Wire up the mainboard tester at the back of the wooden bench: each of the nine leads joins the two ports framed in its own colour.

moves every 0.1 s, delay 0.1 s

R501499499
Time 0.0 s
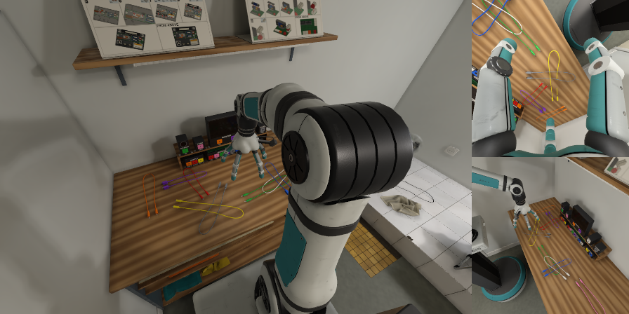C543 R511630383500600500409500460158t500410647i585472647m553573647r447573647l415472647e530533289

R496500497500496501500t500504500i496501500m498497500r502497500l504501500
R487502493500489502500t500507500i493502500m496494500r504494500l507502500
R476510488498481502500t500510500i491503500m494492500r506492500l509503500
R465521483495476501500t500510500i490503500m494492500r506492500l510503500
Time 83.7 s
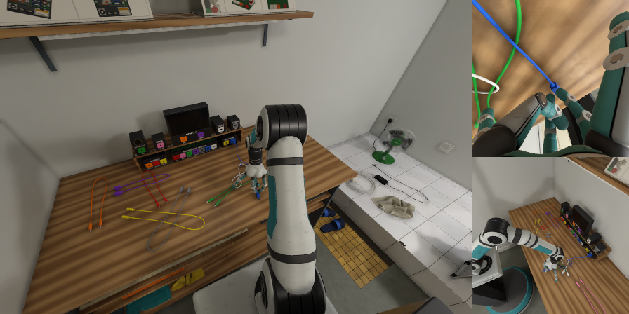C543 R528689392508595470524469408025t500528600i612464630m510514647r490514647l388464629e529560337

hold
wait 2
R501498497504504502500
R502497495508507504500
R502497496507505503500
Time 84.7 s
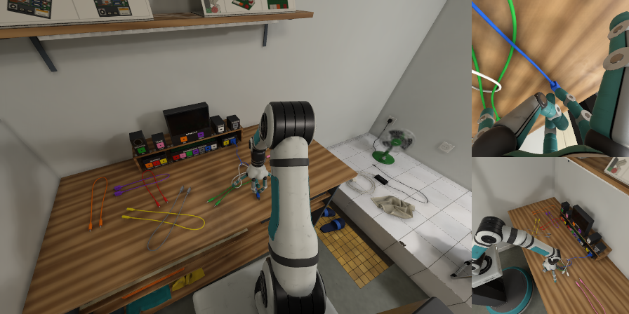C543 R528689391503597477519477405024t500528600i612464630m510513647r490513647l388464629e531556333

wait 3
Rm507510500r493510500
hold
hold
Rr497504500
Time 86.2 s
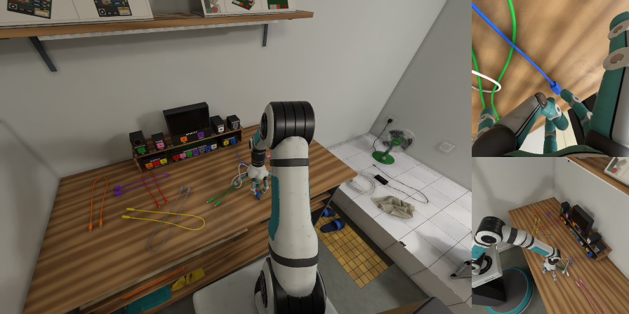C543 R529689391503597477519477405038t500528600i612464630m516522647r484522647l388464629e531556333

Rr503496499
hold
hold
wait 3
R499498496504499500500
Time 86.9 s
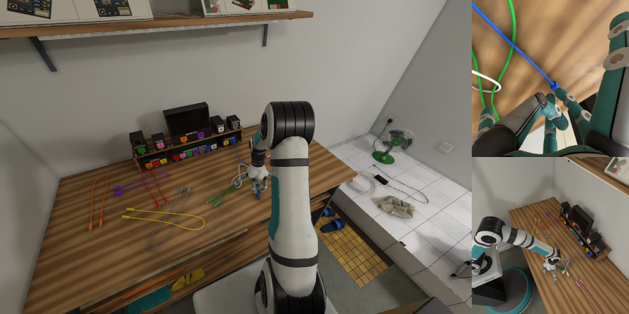C543 R529689391503597477519477405025t500528600i612464630m510513647r490513647l388464629e531556333

R497498494508498500500
hold
R499501498
R500504500
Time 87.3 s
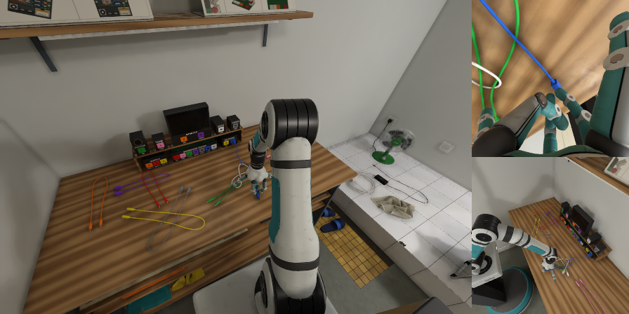C543 R528688390503599484521484404025t500528600i612464630m510513647r490513647l388464629e530553330

R501505500
R505503500
R509502501
R511501501m503500501
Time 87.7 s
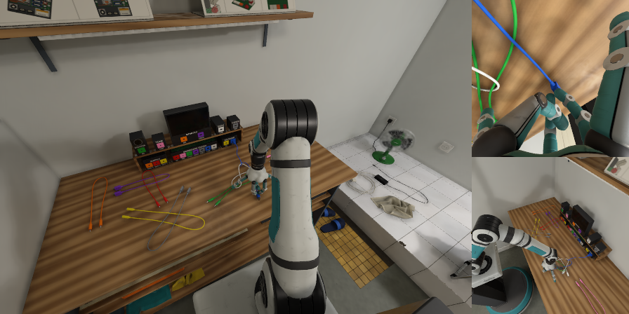C543 R529690390503599484521484404024t500528600i612464630m508513646r490513647l388464629e530554330

R511501501m505500502
R511502501m506501503r502500500
R511501501r503500500
R510501501m499501500
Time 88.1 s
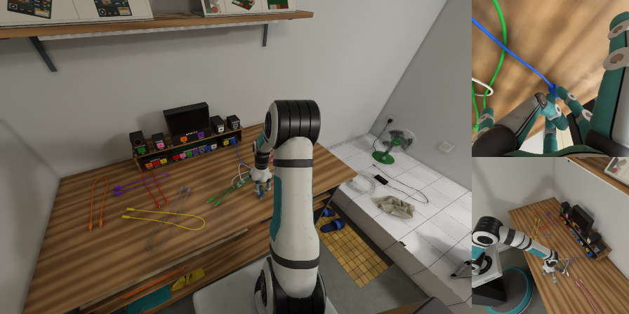C543 R533690391503599484521484404026t500528600i612464630m513513648r491513646l388464629e532554331

R508501501m497500499
R506501501m496500499r501502501
Rm498499499r500503501
Rr499504502
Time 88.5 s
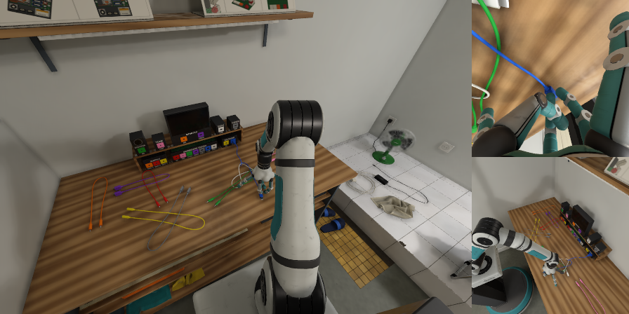C543 R536690392503599484521484404024t500528600i612464630m511514648r492512646l388464629e534555332

Rr497504502
Rm499500499r495504502
Rr494505503
Rm507510500r492510501
Rr493509499
Rr493510499
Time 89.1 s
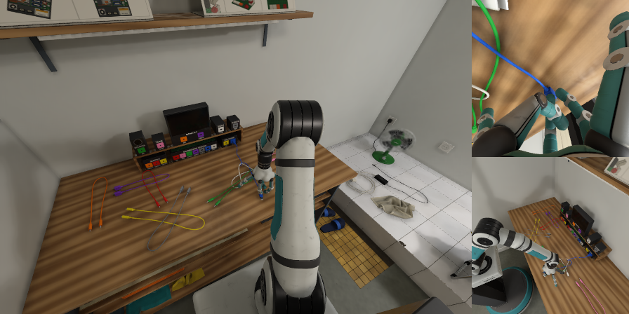C543 R536690392503599484521484404030t500528600i612464630m512517647r489516646l388464629e534555332

Rm503504500r494510498
Rr496506501
Rr499501502
Rr501498502
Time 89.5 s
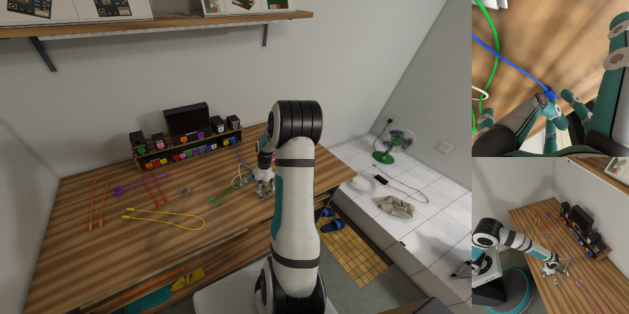C543 R536691392503599484521484404043t500528600i612464630m517523647r482526646l388464629e534555332

hold
Rr502497500
Rr502496500
Rr502495500
Rr501495500
hold
Rr499500500
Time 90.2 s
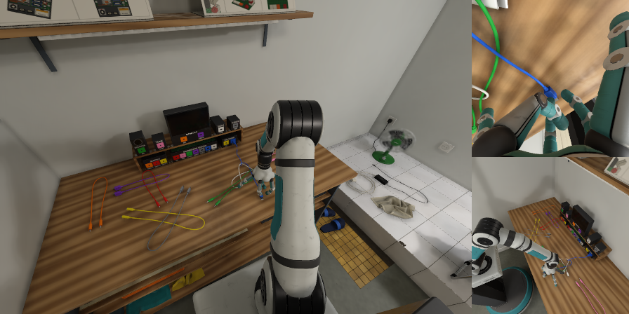C543 R536690392503599484521484404039t500528600i612464630m517523647r485521647l388464629e534555332

Rr497503500
Rr496507500
R500500499499499500500r495509500
R499502499495499499500r496510500
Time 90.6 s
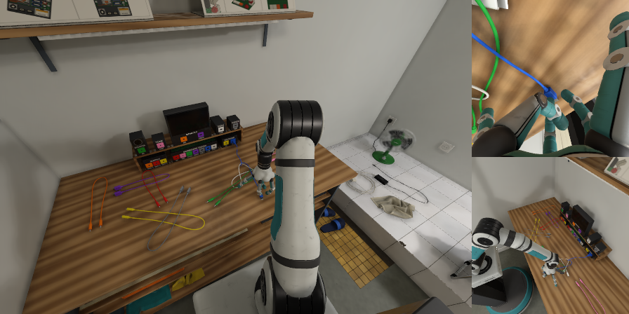C543 R536691392503599484521484404040t500528600i612464630m517523647r483521646l388464629e534555332

R498503500492499498500r500503500
R498503500490499497500r502497501
R497501500492499498500r504492501
R494501499r506488500
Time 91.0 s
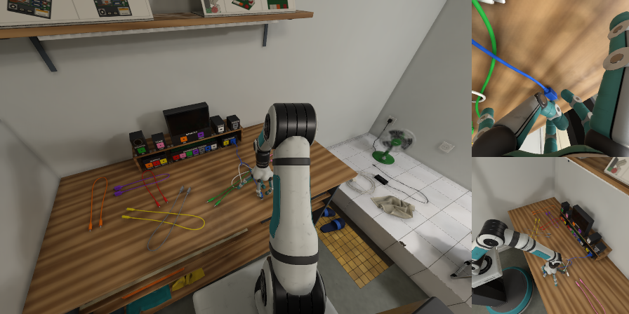C543 R535692392505597476522475406045t500528600i612464630m517523647r481529646l388464629e533559336

R494503500499500500500r506485499
R495506502r505485497
R498508503r502487496
R499506502r498498497
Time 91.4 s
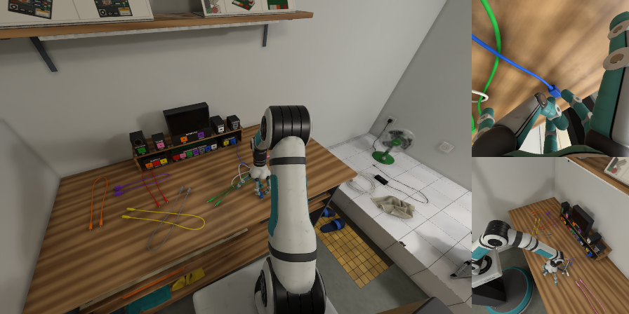C543 R533692392507595470522469408039t500528600i612464630m517523647r486521648l388464629e531562339

R500500502r495510500
Rr495513502
Rr498509503
R500499499
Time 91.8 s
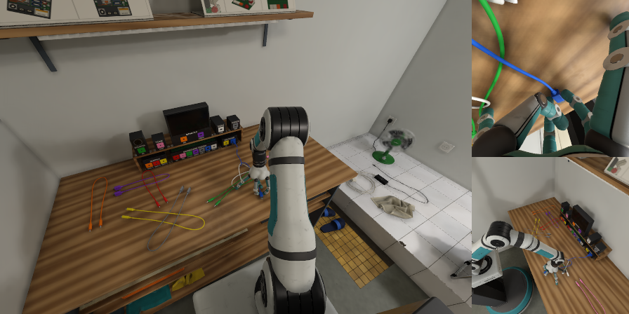C543 R533694393507595470522469407039t500528600i612464630m517523647r484519645l388464629e531563339

Rr500501501
Rm493491501r507491501
hold
Rm493491501r507491501
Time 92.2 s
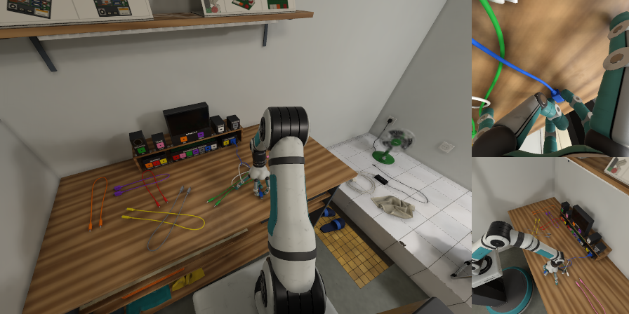C543 R532694393507595470522470407041t500528600i612464630m517523647r483523647l388464629e531563339

Rm492491500r508491500
Rm490491499r510491499
Rm487490496r513489496
Rm486491494r514490494
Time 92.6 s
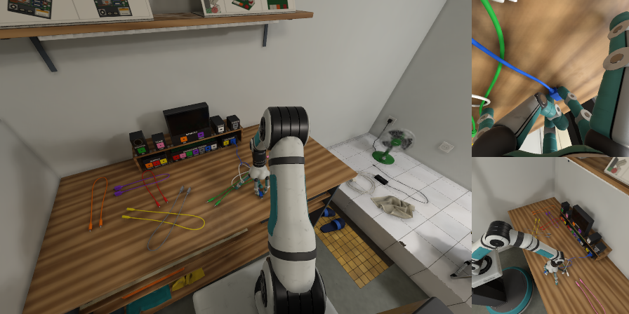C543 R532693393507595470522469407030t500528600i612464630m514515651r486515651l388464629e531562339

Rr514492494
hold
hold
hold
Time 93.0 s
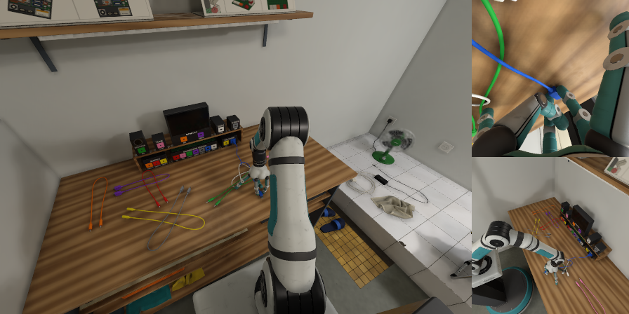C543 R532693393507595470522469408028t500528600i612464630m513512651r487514652l388464629e531562340

R500501500
R500499500
R500495500
R501491499
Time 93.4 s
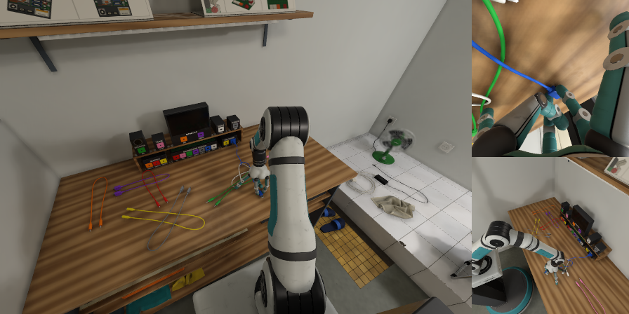C543 R532693393507595470522469408026t500528600i612464630m513510650r487512651l388464629e531562339

R501487499
R501486499
R500490499
hold
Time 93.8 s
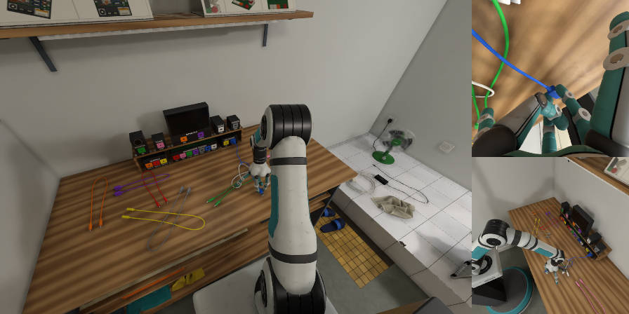C543 R533688393507595471522470407025t500528600i612464630m513509650r486511651l388464629e531560337

hold
hold
Ri495502504l505502504
Ri481506513l519506513
Ri477507515l524508515
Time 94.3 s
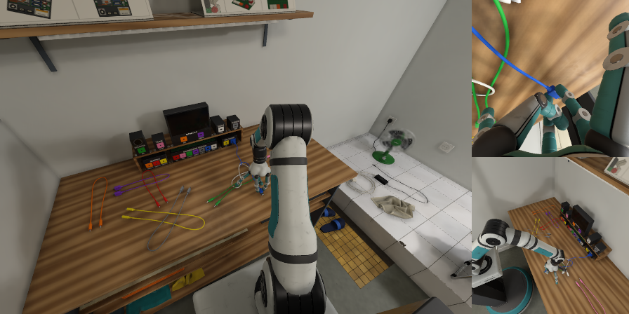C543 R532688393507595470522470407025t500528600i609465631m513509650r486511651l391464631e531559336

Ri475508514l525508514
Ri474508510l526509510
Ri473509508l525508508
Ri475508506l523508506
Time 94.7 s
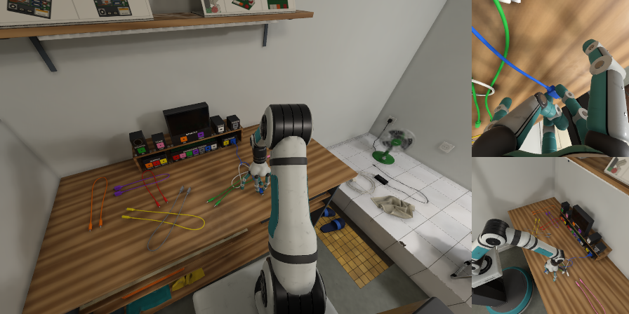C543 R532688393507595470522470407025t500528600i583473647m513509650r486511651l417473647e531559336

Ri479507504l520506504
Ri481506503l519506503
Ri481506502l519506502
Ri481506501l519506501
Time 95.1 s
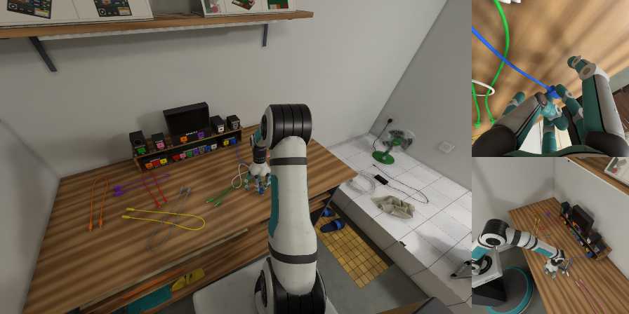C543 R532688393507595470522470407025t500528600i554482653m513509650r486511651l445482653e531559336

hold
Ri499501498l501501498
Ri478507494l523508494
Ri481506497l518506498
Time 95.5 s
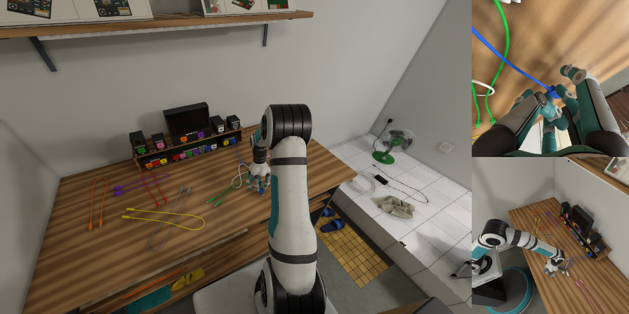C543 R532688393507595470522470407025t500528600i539487654m513509650r486511651l460487654e531559336

Ri485505499l515505500
Ri486505498l514504498
Ri484505496l517505495
hold
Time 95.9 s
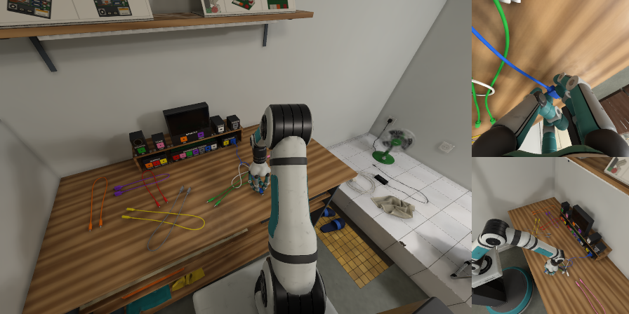C543 R532688393507595470522470407025t500528600i519494651m513509650r486511651l480494651e531559336

hold
Rl506502498
Ri493505495l509504496
Ri490507493l512506494
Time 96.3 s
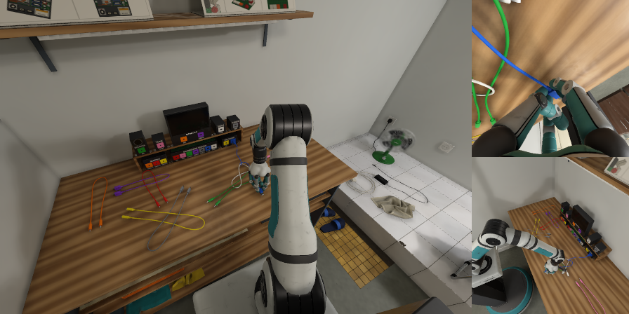C543 R532688393507595470522470407025t500528600i511495649m513509650r486511651l489496648e531559336

Ri487508491l514507492
Ri487509490m486495494l515507490
Ri486509490m485494494l516507489
R500499499500499500500
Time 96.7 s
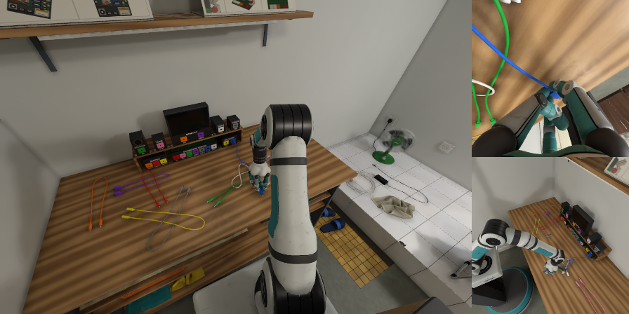C543 R532688393507595470522470407027t500528600i509498647m514511651r487513652l491498647e531559336

R499496500501494502500
R498493502501488504500
R494490505502482506500
R490488508503477507500
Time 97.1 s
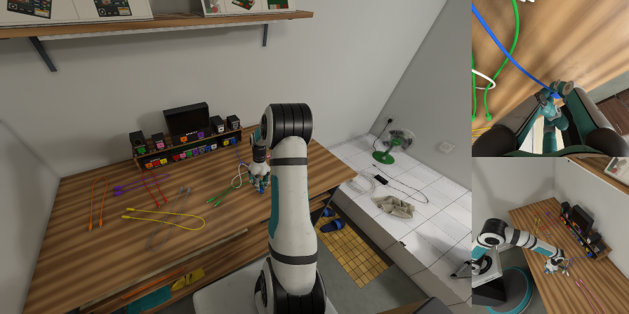C543 R532687394507596472531471410027t500528600i509499647m514512651r487513652l491499647e531559335

R488488510503475507500
R487489512503475506500
R486490514503475506500
R484490514504475506500
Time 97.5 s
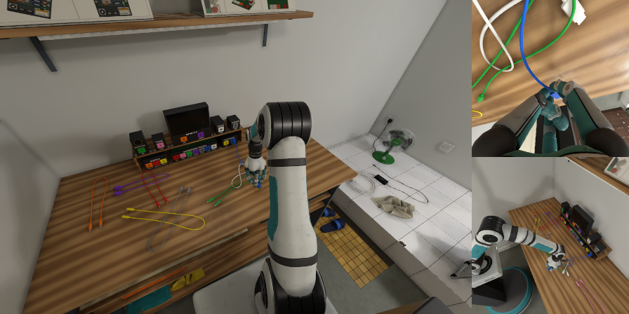C543 R526682399506597479567480429027t500528600i509499647m514512651r487513652l491499647e529557333

R484491515504475505500
R484491515504474505500
R483491515503474505500
R483491516504475505500
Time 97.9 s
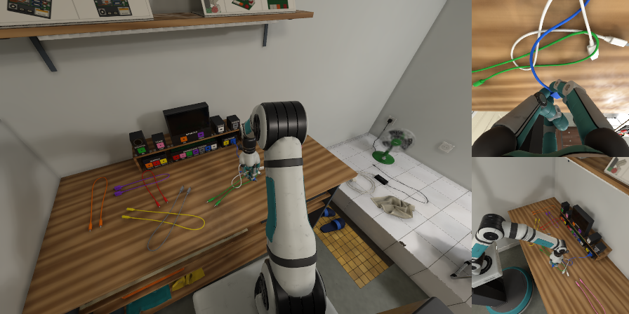C543 R519678406505599486591489459028t500528600i509499647m514512651r487513652l491499647e526556333

R483492516504475504500
R482492516504474503500
R482492517504474503500
R482492517504474503500
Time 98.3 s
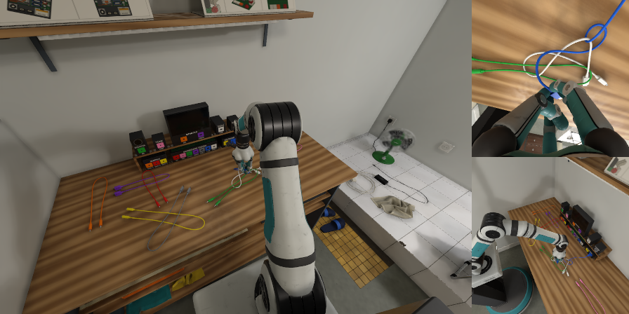C543 R511675413504600493600496496027t500528600i509499647m514512651r487513652l491499647e524557333

R482492517504474503500
R481492517505474503500
R481492518505474502500
R481493518505474501500
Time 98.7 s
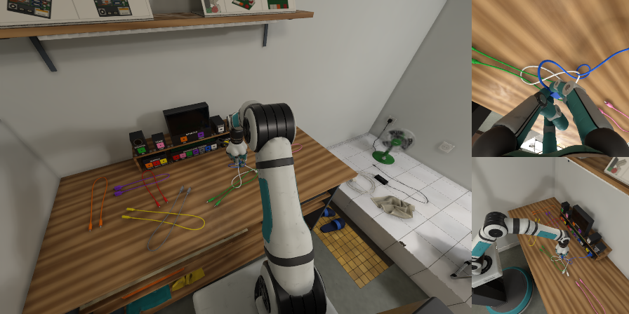C543 R502672421501600501594499534028t500528600i509499647m514512651r487513652l491499647e521558334

R482493518505474501500
R482493518505474501500
R481493518505474500500
R481494518506475500500
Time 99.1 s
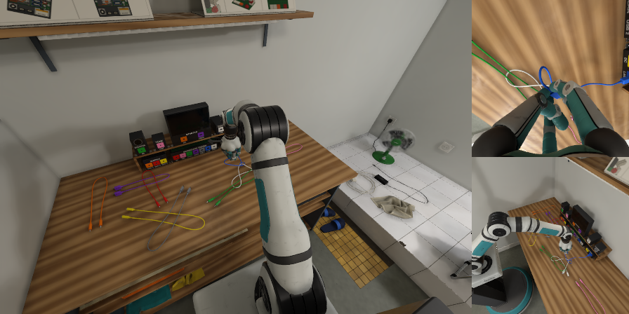C543 R494669430499600508574496567027t500528600i509499647m514512651r487513652l491499647e518561336

R482494518506475500500
R482494518506474499500
R481494519506474499500
R482495519506475498500
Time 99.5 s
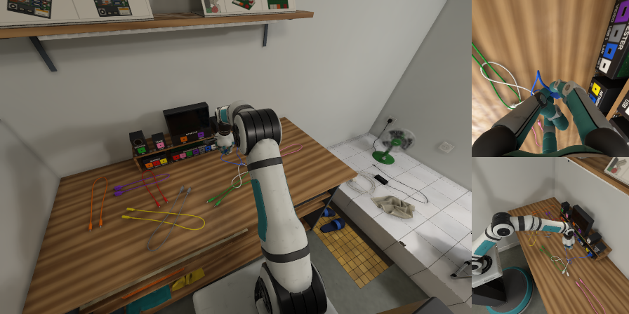C543 R485667438495599515543488590028t500528600i509499647m514512651r487513652l491499647e515564338

R483494519506475498500
R483495518507474498500
R483496517507475497500
R484497517507475497500
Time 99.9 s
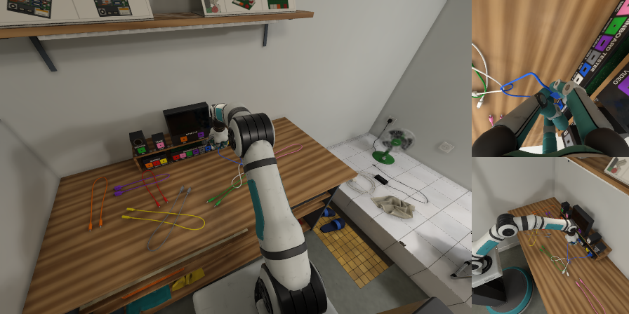C543 R477665447492597522506479598027t500528600i509499647m514512651r487513652l491499647e512569341

R485498517507475496500
R487499516507476496500
R491500512505481497500
R495500508504488498500
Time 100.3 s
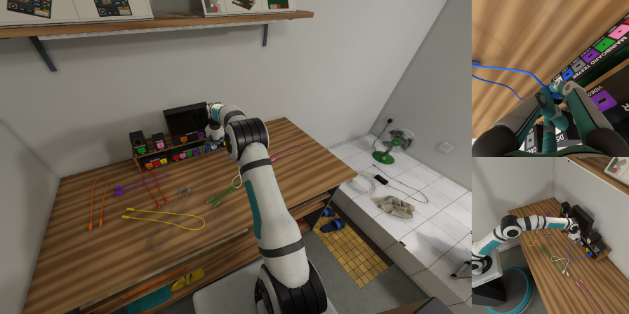C543 R471665453489596527474471592028t500528600i509499647m514512651r487513652l491499647e510574344

R499500503502494499500
hold
hold
hold
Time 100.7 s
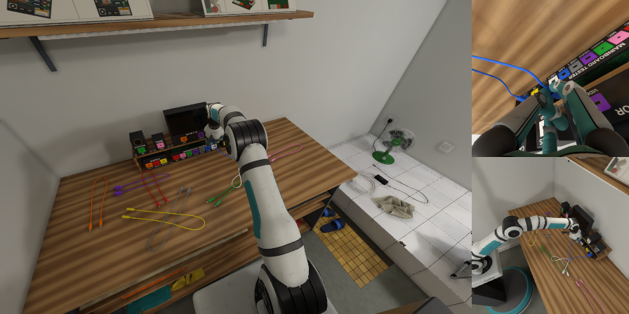C543 R470665455488595528463469587027t500528600i509499647m514512651r487513652l491499647e509576345

hold
hold
R497511497500497500500
R494524495500494500500
R492531496
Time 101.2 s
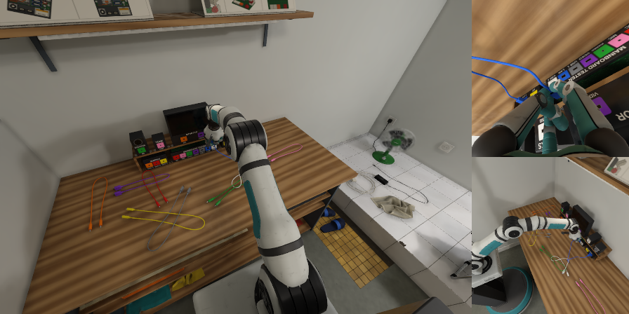C543 R469667455487595528461469587028t500528600i509499647m514512651r487513652l491499647e509576345

R493530499
R494527502
R495523505
R496516506
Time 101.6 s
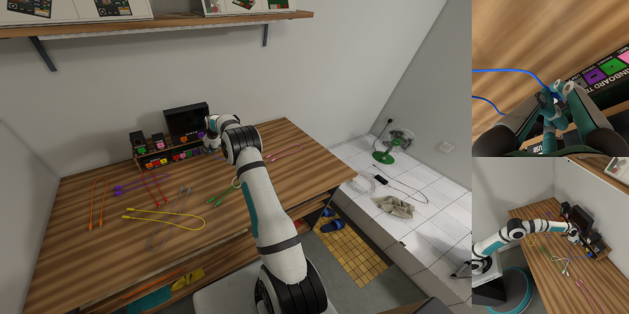C543 R466681455486595527458469586027t500528600i509499647m514512651r487513652l491499647e507583348

R496510506
R497505505501499500500
R498502504
R499499504
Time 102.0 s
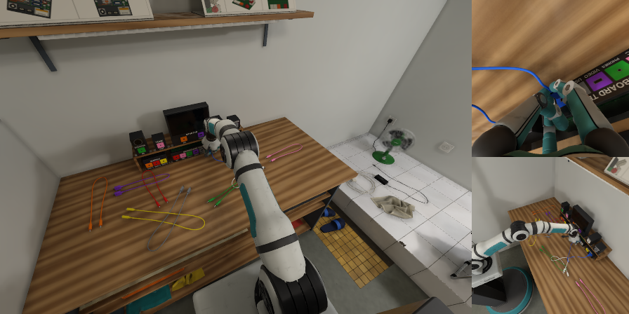C543 R464686458486595528457469585028t500528600i509499647m514512651r487513652l491499647e505589351

R499499503
R499499503
R500499502
R500499502
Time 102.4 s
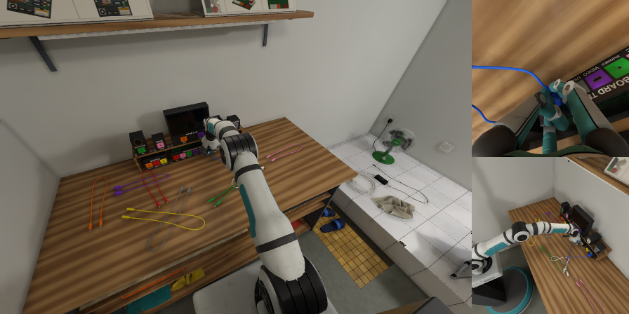C543 R463686459486595528457469585027t500528600i509499647m514512651r487513652l491499647e505591352

R499499503
R499499503i499499500l501499499
R498498503i498499500m485494494l502498499
R499498503i497500500l504499498
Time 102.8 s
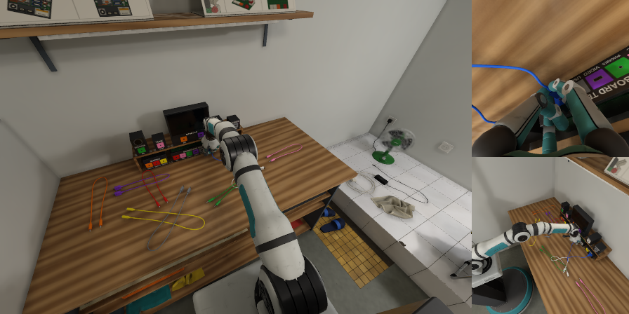C543 R463686460487595528457469585026t500528600i509496647m514510651r487512651l490497648e505593352

Ri496504499m486497495r514497495l507502496
Ri495508498m486499496l509505495
Ri495511496l512507493
hold
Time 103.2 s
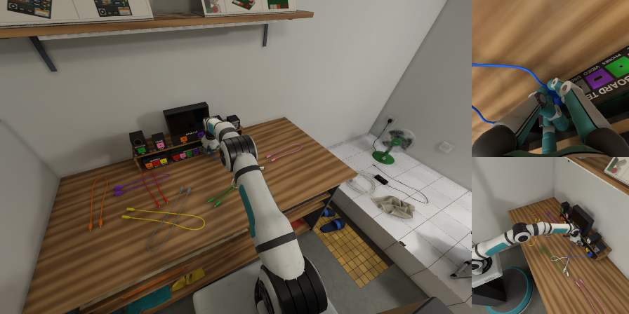C543 R463686460487595527457470585025t500528600i508494648m513509650r487511651l490495648e505594352

R500497499
R501497497
R502498496
R502498496
